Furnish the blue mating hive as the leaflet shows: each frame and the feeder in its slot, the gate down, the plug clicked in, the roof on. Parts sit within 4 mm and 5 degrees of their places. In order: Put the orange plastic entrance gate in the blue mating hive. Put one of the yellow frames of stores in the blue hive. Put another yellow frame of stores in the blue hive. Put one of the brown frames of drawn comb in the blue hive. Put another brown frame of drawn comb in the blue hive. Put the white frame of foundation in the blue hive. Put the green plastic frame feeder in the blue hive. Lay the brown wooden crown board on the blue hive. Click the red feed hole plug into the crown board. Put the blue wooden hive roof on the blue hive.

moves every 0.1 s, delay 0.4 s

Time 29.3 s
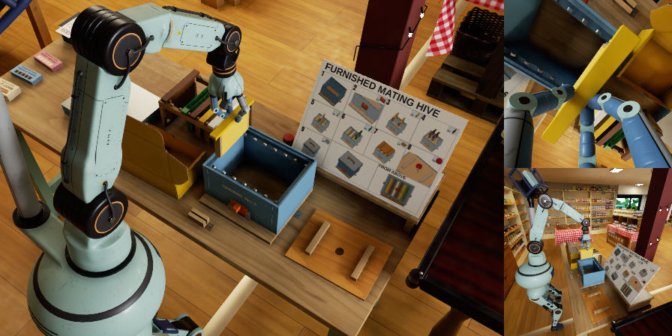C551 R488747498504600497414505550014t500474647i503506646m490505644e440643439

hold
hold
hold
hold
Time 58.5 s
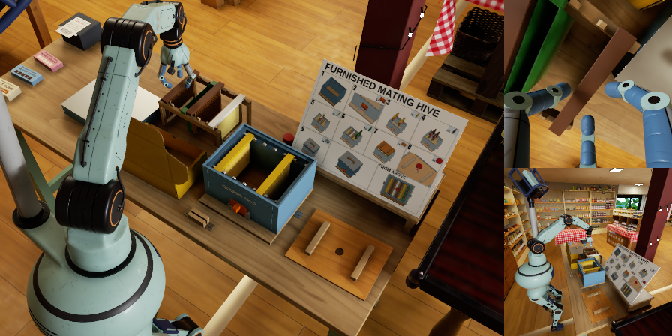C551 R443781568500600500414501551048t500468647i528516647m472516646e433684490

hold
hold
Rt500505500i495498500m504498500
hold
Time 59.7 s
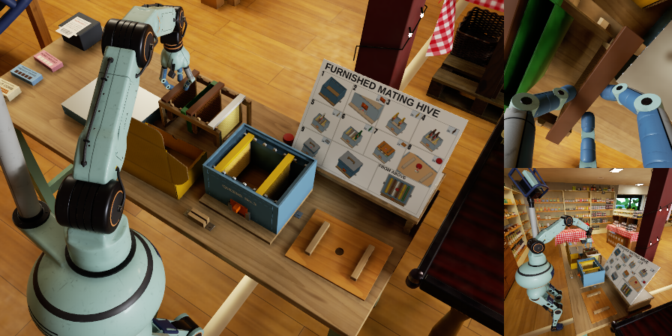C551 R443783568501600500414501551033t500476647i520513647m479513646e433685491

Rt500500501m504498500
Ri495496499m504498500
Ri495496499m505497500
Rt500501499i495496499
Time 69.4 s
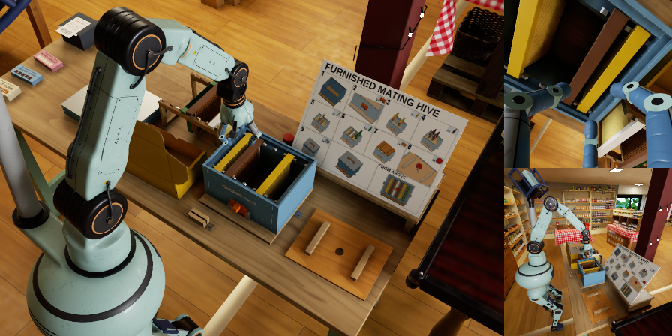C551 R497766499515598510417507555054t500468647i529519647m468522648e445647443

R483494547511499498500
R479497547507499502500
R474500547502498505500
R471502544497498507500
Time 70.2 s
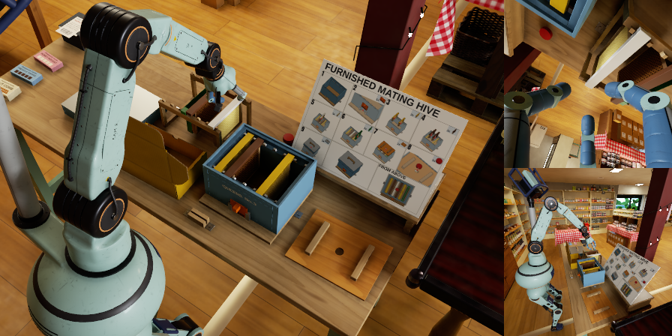C551 R484759536522589539415497553048t500468647i528516647m472516647e441650453

R478523517484500508500
R483529513486500506500
R490531508490499505500
R496527503494499503500
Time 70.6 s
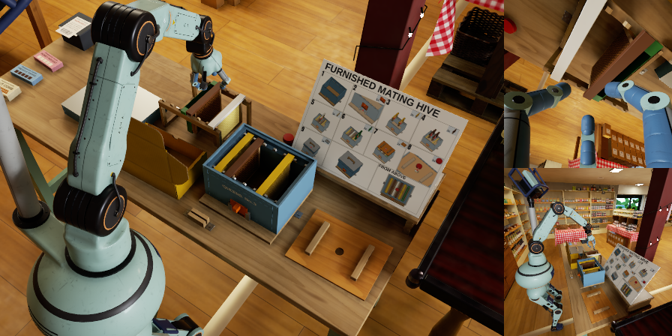C551 R471763550509598520415497552048t500468647i528516647m472516647e441660468

R499515500
hold
hold
R500500500
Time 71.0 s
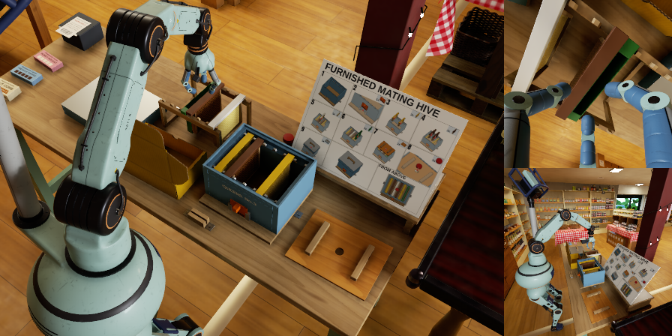C551 R464775554501600501415500552048t500468647i528516647m472516647e443673480

R500501500
R500504500
R500508500
R500510500
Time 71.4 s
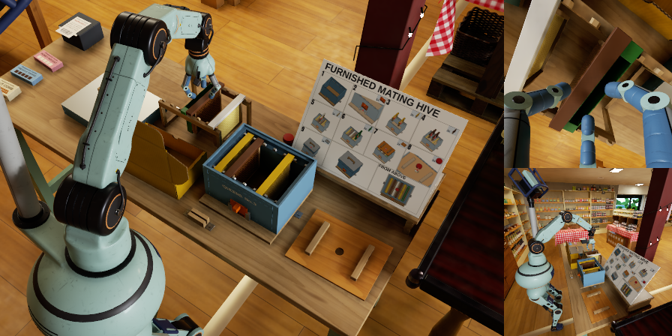C551 R464777554500600500415500552048t500468647i528516647m472516647e443674481

R500509500
R500506500
R500503500
hold
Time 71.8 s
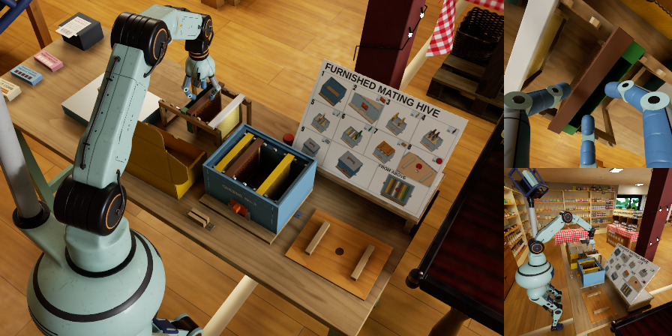C551 R464780554500600500414500552048t500468647i528516647m472516647e443675482

hold
Rt500505500i496498500m504498500
hold
Rt500505500m504498500
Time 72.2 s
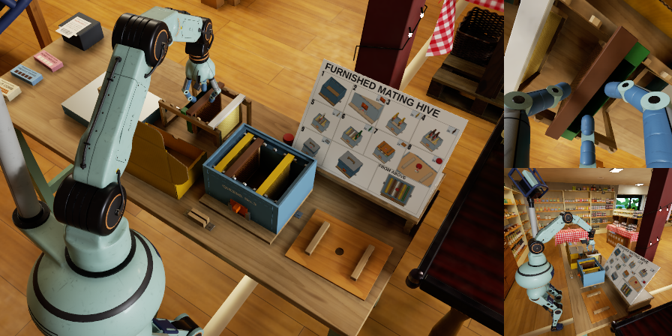C551 R464781554500600501415500552047t500468647i528515646m472516646e443676482

Rt500505500i496498500m504498500
Rt500505500i496498500m504498500
Rt500500499m504498500
Rt500499499i496498500m504498500
Rm504498500
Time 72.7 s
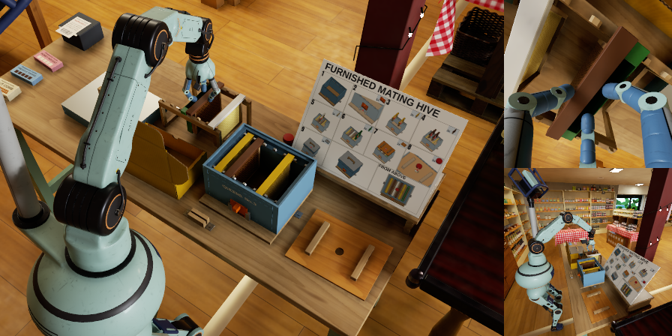C551 R464781554500600501415500552039t500474647i524514646m476514646e443676482

Ri497498500m503498500
Rt500499500i497498500m503498500
Ri497498500m503498500
Ri497498501m503498501
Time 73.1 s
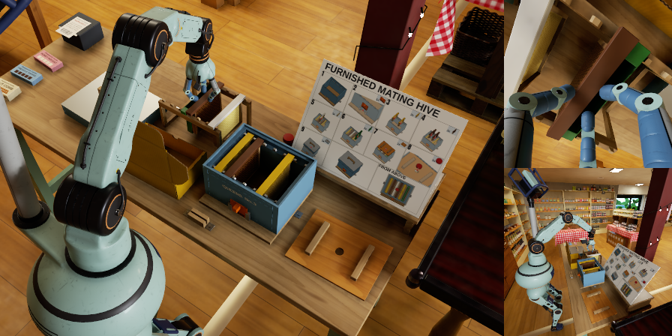C551 R464781554500600501415500552033t500473646i521512646m480512646e443676482

Ri499500501m503498501
Ri502501500m503498500
Ri502501500m504498500
Rm504497500
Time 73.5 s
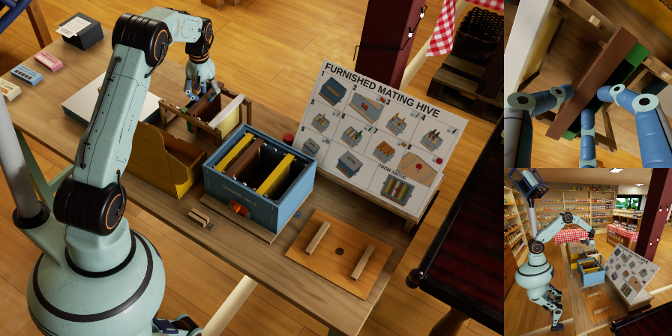C551 R464781554500600501415500552029t500472646i518510646m483510646e443676482

R500503500m504498500
Ri499500500m500499500
Rt500507498i491496497m507496496
Rt500513495i484491492m514492491
Rt500517494i482489490m518489488
Rt500516494i489491493m513489491
Rt500517493i495492496m508489493
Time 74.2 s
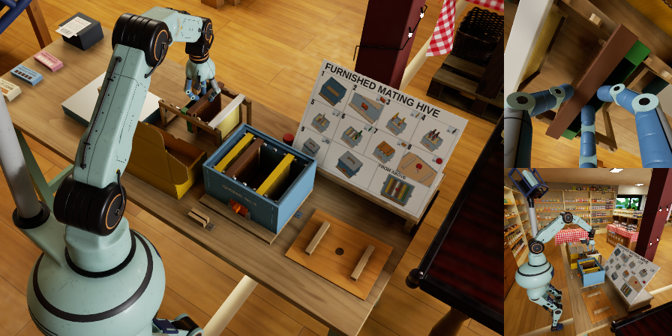C551 R464782554500600501415500552025t500472646i518510646m488507646e443676482

Rm507488494
Ri496491497m507487494
R500500500
R500497500i496490496m506486493
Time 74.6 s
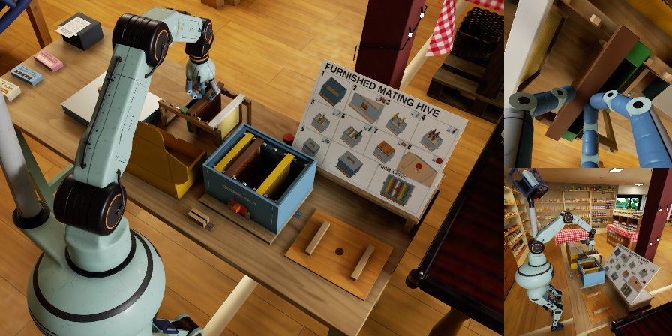C551 R464782554500600500415500552014t500475646i508508642m495507643e443676482

R500493500
R500488500
R500486500i497490496m505485493
R500490500
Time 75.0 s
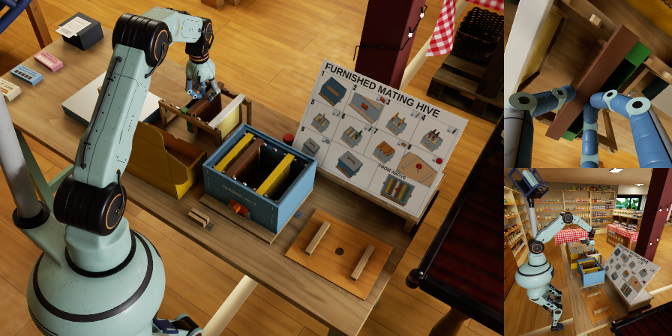C551 R464781554500600500415500552013t500475646i508507643m496506643e443676482

hold
Rm503485493
hold
R501501499500501501500i498491497m502484494
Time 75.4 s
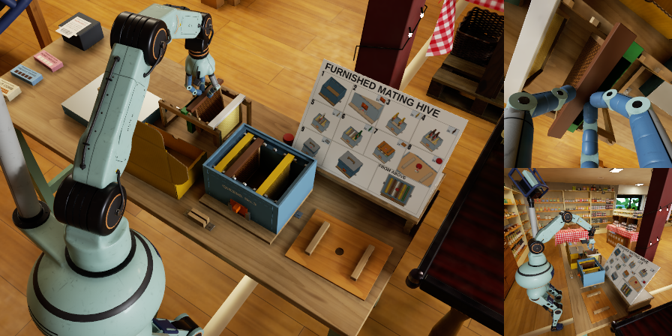C551 R464777554500600500415500552013t500475645i509507643m496506643e443673481

R507502496502502503500
R513503493505502505500
R515504491506503506500i499491497
R513506491506503506500
R509508495i500490497
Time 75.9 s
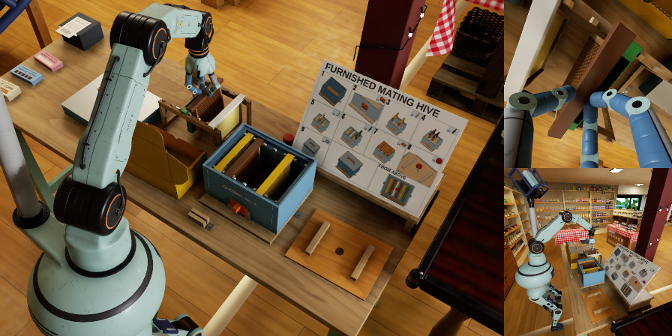C551 R464777554499600501415499553013t500475646i509507643m496506643e444673480

R505510497
R501507499500500501500
hold
Ri501489498
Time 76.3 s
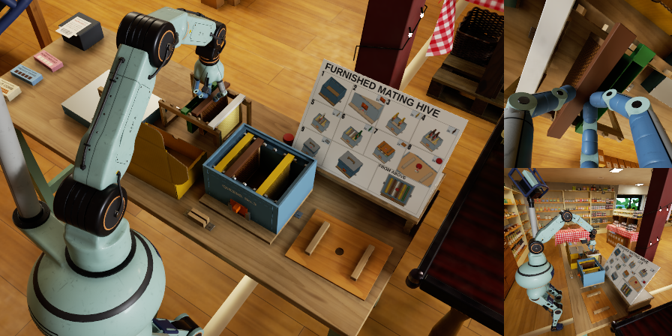C551 R470779550491599509418487555013t500475646i509506643m496506643e448672477

hold
Rt500512495i500494498m502490496
Rt500504499i500498500m500497499
Rt500499500i501501500m499501500
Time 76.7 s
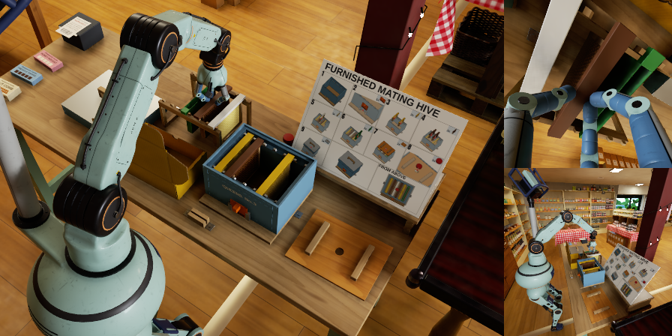C551 R471781550490599510418486555013t500475646i509506643m496506643e449673477

Rt500496500i503502500m497502500
Rt500494500i506503500m494503500
Rt500491501i514507502m482508502
Rt500495501i514506503m482508503
Rt500501501m486506503
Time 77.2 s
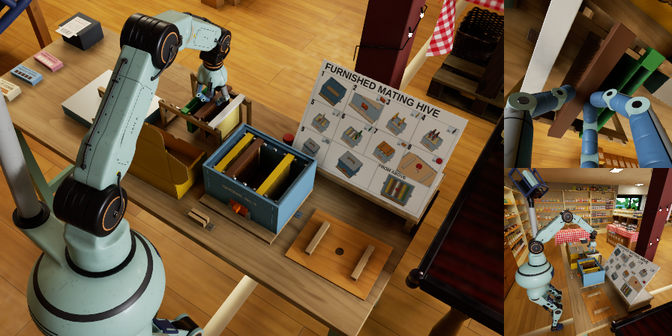C551 R471781550490599510418486555015t500474646i509507643m495507644e449673477

Rt500505500m493502501
Rt500504500i502501501
Rm498500500
hold
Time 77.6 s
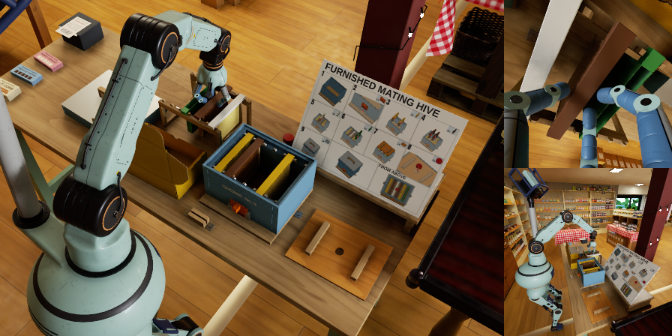C551 R471781550490599509418486555040t500466646i522513645m480513646e449673477

hold
hold
R500502499497499497500
R500503499495497494500
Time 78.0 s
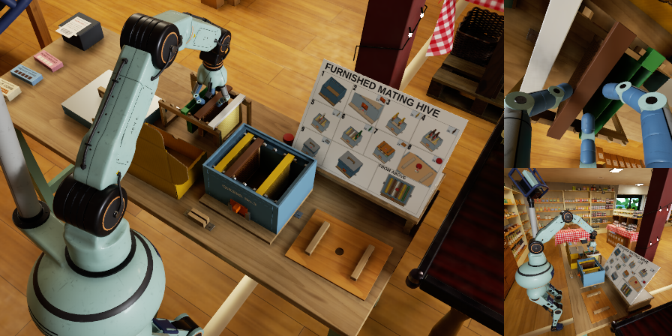C551 R471781550490599509418486555042t500470647i525514647m475514646e449673477

R499503499494496493500
R499503499494497494500
R500502499496498496500
hold
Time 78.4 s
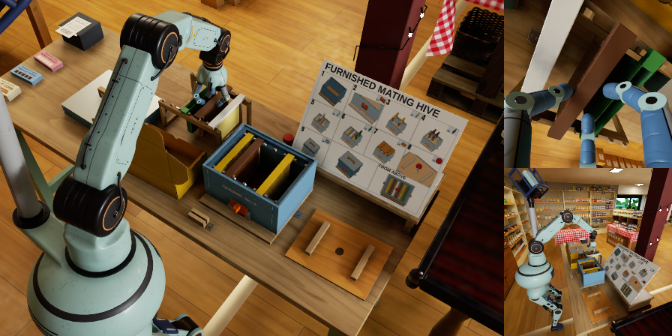C551 R471782550493600507417490555043t500470647i525514647m475515646e448674478

hold
Rt500505500i496498500m504498500
hold
Rt500505500i495497500m504498500
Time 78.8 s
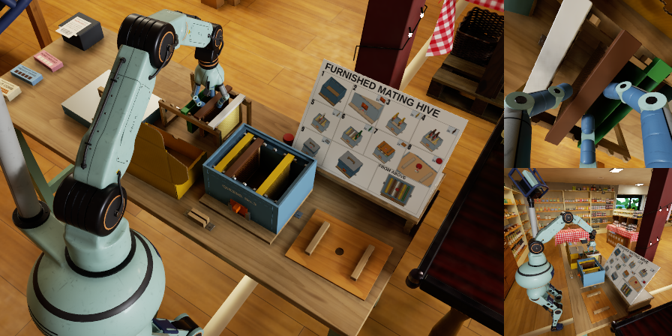C551 R471783549500600500414500551043t500470647i525514647m475515646e446675480

Rt500505500i495497500m504498500
Rt500501500i495497500m504498500
Rt500499500i495496500
Ri494496499m504497500
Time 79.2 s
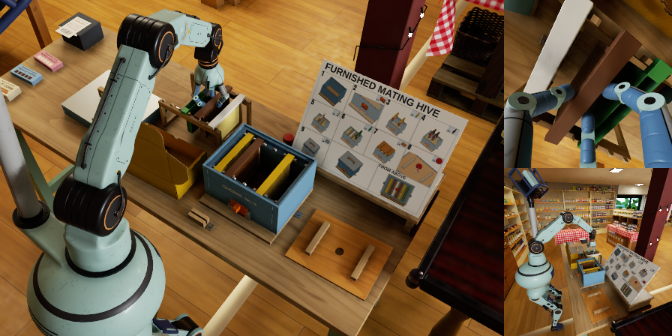C551 R471783549500600500414500551036t500474647i522513647m478513646e446675480

Ri494496499m504497500
Ri494496499
Ri495496499m504498500
Ri495496499m504498500
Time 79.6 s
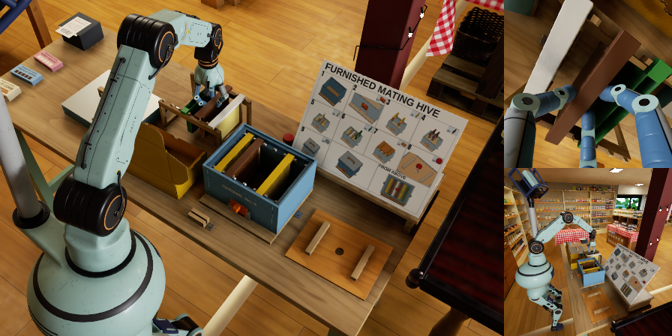C551 R471783549500600500414500552030t500474647i518512648m482511646e446675480

Ri495496499m504498500
Ri495496499m504497500
Ri495496500m500499500
Ri495495499
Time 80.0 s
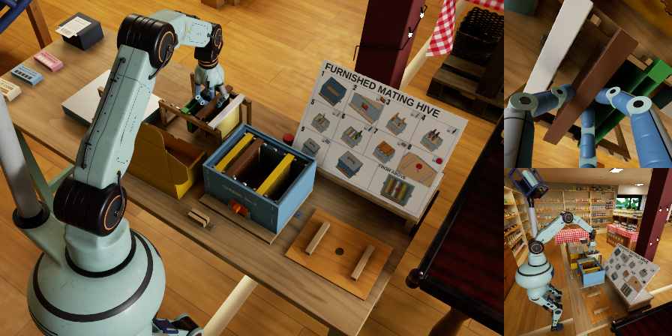C551 R471783549500600500414500552024t500473647i513509647m485509647e446675480

Ri495495499
Rt500503499i497496498m502499499
Rt500509497i492493494m509495496
Rt500515494i485489489m516491491
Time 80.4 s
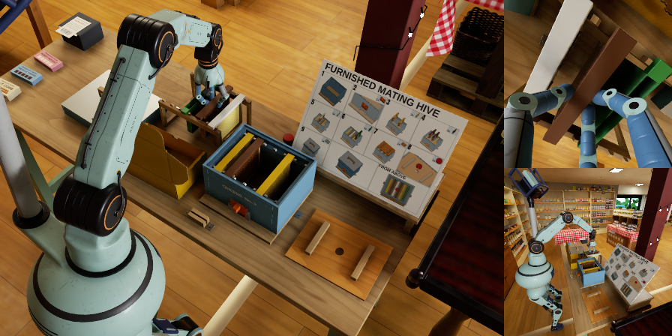C551 R471783549500600500414500552020t500472647i510508648m488507647e446675480

Rt500519492i481486486m518489488
Ri484487488m514490490
Ri485487489m513490491
Ri486487489
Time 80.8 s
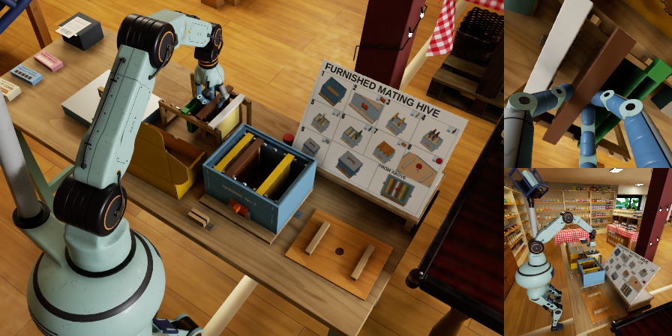C551 R471783549500600500414500552016t500473647i506507647m491506646e446675480

Rm512490491
hold
R500499500
R500491500i487486489
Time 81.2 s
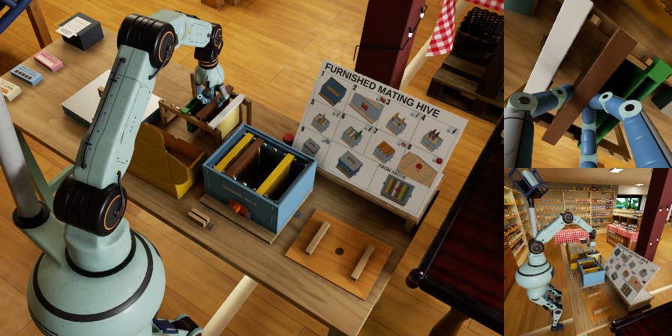C551 R471783549500600500414500552013t500473647i504506645m493505645e446675480

R500480500
R500466500
R500455500
R500449501
R500449500500500500500i488485490m511489492
R503456496
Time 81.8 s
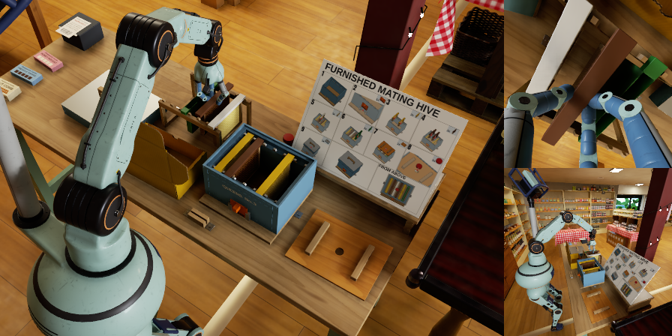C551 R471777549500600500414500552013t500473647i504506645m493505645e445671478

R506465490
R513478478499500500500
R520489466
R525496459499500499500
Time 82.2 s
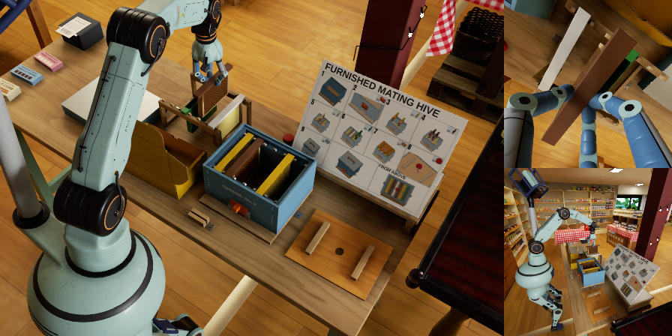C551 R471755549500600500414500552013t500473647i504506646m493505645e443663471

R527499455
R527501454499500499500i489485490m511489492
R527501454
R526501454498500499500
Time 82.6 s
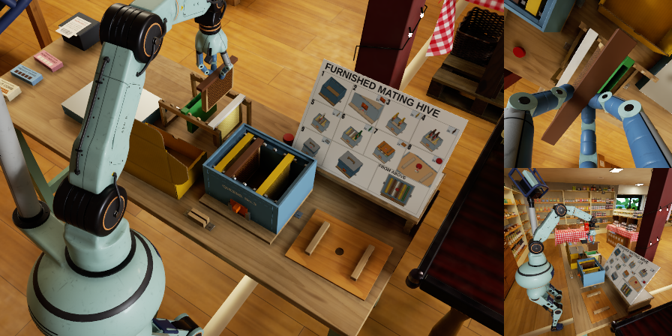C551 R478747538501600500414501552013t500473647i504506646m493505645e444656461

R527501454
R527501454
R527501454499500499500
R526501454t500519492i490484490m510489492
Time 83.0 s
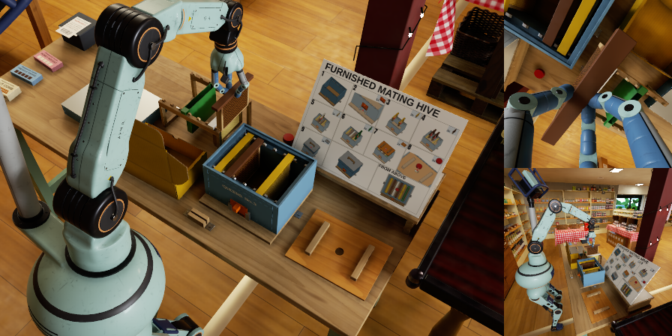C551 R490747517502600499414502552013t500473647i505505646m493505645e446650450

R525501456498500499500
R522501463
R517501472499500499500
R509500484
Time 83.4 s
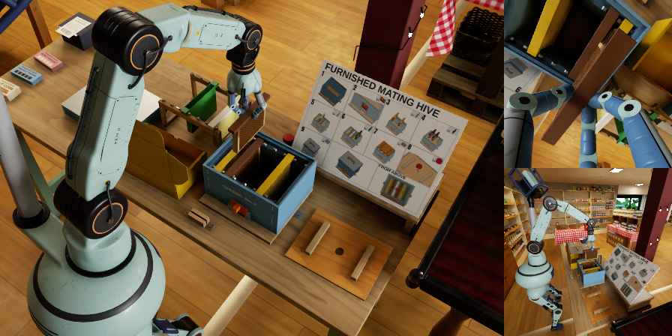C551 R502748497503600498414503551013t500473647i505505646m493505645e447647441

Rm509489493
hold
hold
R499511500i491484491
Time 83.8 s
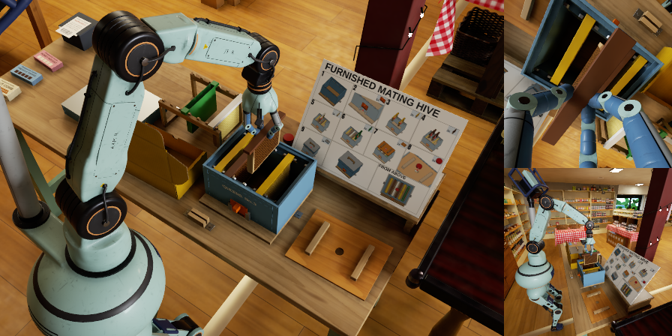C551 R511749482504600497414504551013t500473647i505505646m493505645e448646437

R497523500500501499500
R498535500
R499543500
R500547500m508489493
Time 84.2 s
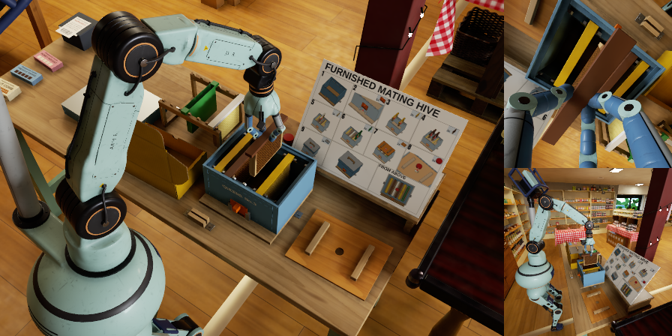C551 R511749482504600497414505551013t500473647i505505646m493505645e449646438

R499545500
R499536500
R499524499
R500512499
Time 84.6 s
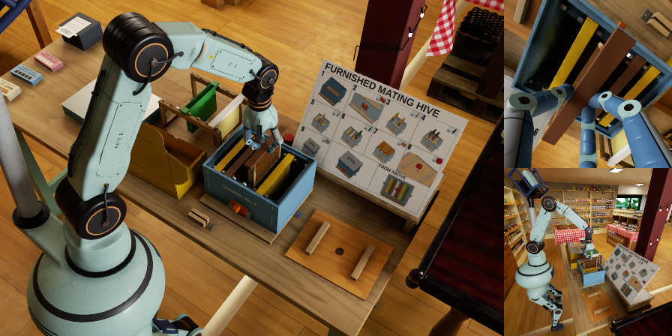C551 R510766482504600497415506552013t500473647i505505646m493505645e455651443

Rt500520491i492484491m507489494
R500500500
hold
hold
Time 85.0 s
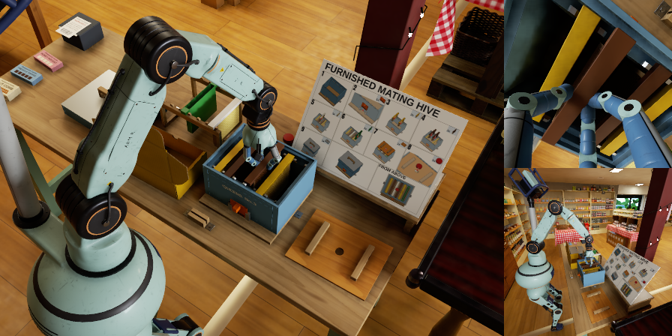C551 R510780482504600497415506552013t500473647i505505646m493505645e460655447

R501501501501500499500
R501502501502500498500
R500503499
R499504498m506488494
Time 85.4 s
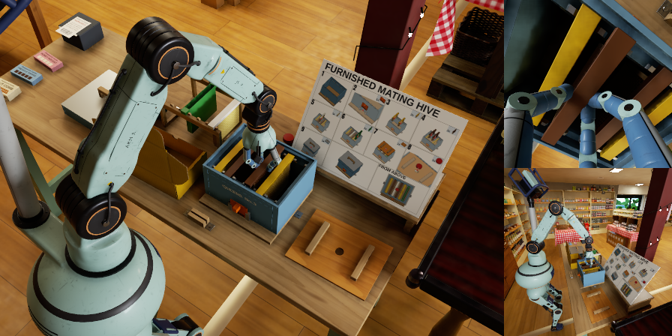C551 R510780482505600497415506552013t500473647i505505646m492504645e460655447

R499504499
R500504501499500501500
R501506501498500502500
R501507501
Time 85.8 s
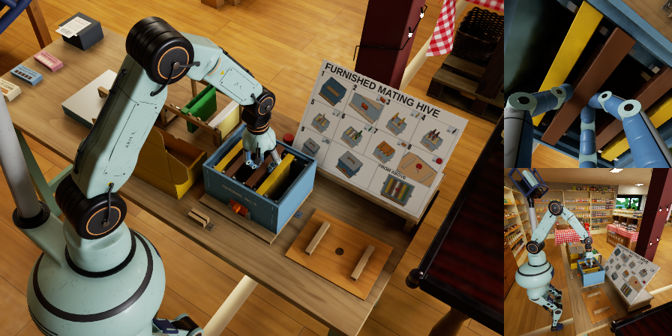C551 R510782482506600499415506552013t500472647i505505646m492504645e460655447

R500505500499500501500
hold
hold
Rt500516494i494489494m506493496
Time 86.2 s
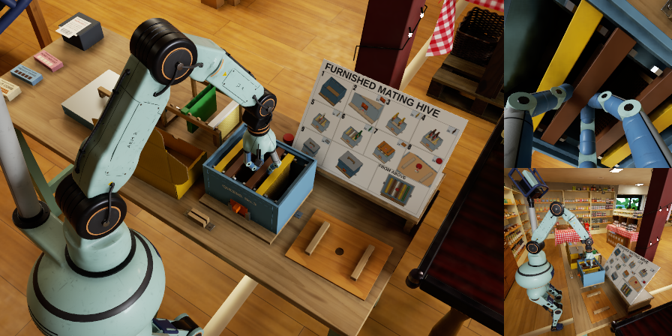C551 R510784482505600497415506552013t500472647i505505646m492504645e462657449

Rt500505498i498496498m501497498
Rt500499500i501500500m499500500
Rt500497500i503501500m497501500
Rt500495500i505502500m495502500
Rt500489500i521510500m483510501
Rt500488500i523511500
Rt500487500i515507500m488507501
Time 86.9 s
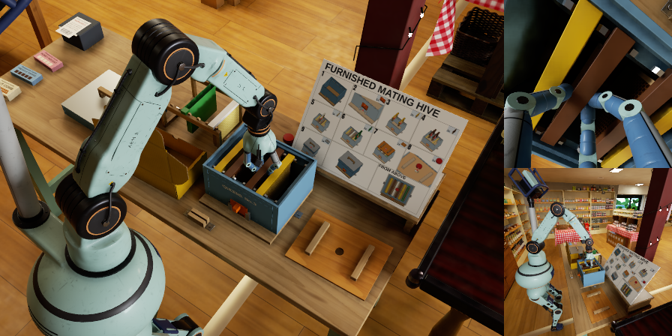C551 R510784482504600496415506552016t500471647i506506646m491505645e462658449

Rt500487501i506503501
Rt500486502i500500501
Rt500485502
Rt500484502i499499500
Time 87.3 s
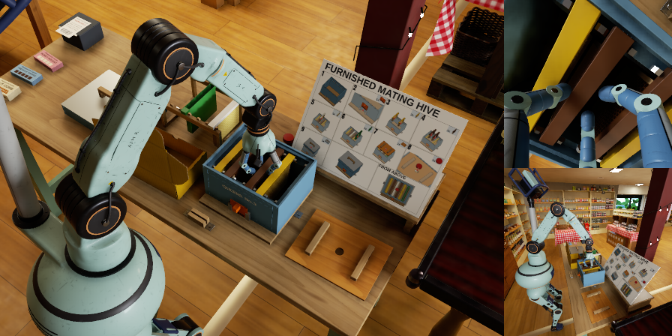C551 R510784482504600496415506552043t500468645i525515646m476514646e462658449

hold
Rt500483503
R504496498t500492503i496498500m504498501
R504484498t500495502
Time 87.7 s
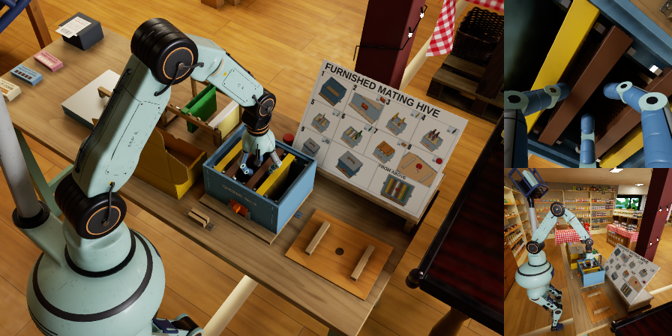C551 R510784483504600496415506552045t500467645i525515647m475514646e462658449

R504472501503500497500t500497501i499499500m501499500
R503464509508499493500t500504499i495497498m504498498
R501464518511499490500t500511498i491495496m509495496
R500471525513499488500t500502500i499499500m501500500
